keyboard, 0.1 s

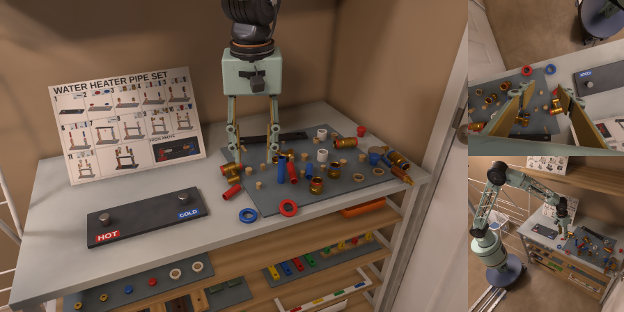R 28 446 686, 0 100 0, -100 0 5, 63. Base. Camera 623, -2 55 83, 100 4 0

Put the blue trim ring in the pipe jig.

> a3 f14 s8 e6
